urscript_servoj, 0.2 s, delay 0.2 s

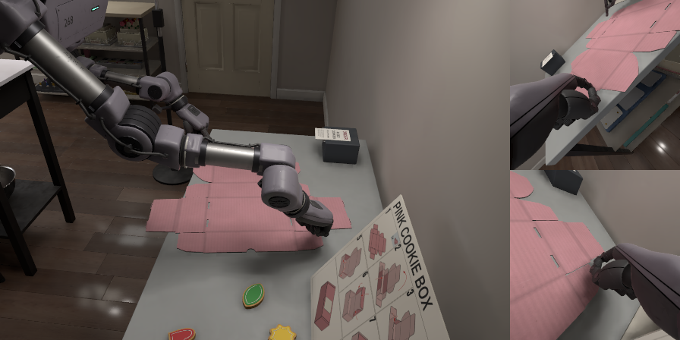R joints 30 -8 53 16 -53 -40, 619 -130 828, 0 0 -100, 81 59 0, 0, tips 32 78 94, 26 106 124, 5 40 64, -11 38 59, -27 36 55. L joints -40 3 122 11 -45 -14, 244 262 828, 0 0 -100, -98 21 0, 0, tips 33 -78 94, 26 -110 121, 5 -40 64, -11 -37 59, -27 -36 54. Torso joints 647. Base. Camera 557 -862 1506, -8 83 -56, 99 11 2
servoj([0.5303, -0.1372, 0.9282, 0.2873, -0.9323, -0.7024]) # right
rq_move(255) # right
set_thumb([0.032, 0.078, 0.094]) # right
set_index([0.026, 0.106, 0.124]) # right
set_middle([0.005, 0.040, 0.064]) # right
set_ring([-0.011, 0.038, 0.059]) # right
set_little([-0.027, 0.036, 0.055]) # right
servoj([-0.6963, 0.0609, 2.1225, 0.1944, -0.7895, -0.2485]) # left
rq_move(255) # left
set_thumb([0.033, -0.078, 0.094]) # left
set_index([0.026, -0.110, 0.121]) # left
set_middle([0.005, -0.040, 0.064]) # left
set_ring([-0.011, -0.037, 0.059]) # left
set_little([-0.027, -0.036, 0.054]) # left
set_torso([0.647])
set_base([0.000, 0.000, 0.0000])

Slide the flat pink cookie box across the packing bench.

servoj([0.5448, -0.1365, 0.8779, 0.2965, -0.8955, -0.7148]) # right
set_thumb([0.033, 0.078, 0.095]) # right
set_index([0.026, 0.111, 0.122]) # right
set_little([-0.026, 0.035, 0.056]) # right
servoj([-0.6831, 0.0545, 2.0831, 0.1999, -0.7641, -0.2640]) # left
set_thumb([0.032, -0.078, 0.095]) # left
set_index([0.026, -0.110, 0.122]) # left
set_middle([0.005, -0.040, 0.065]) # left
set_ring([-0.011, -0.038, 0.059]) # left
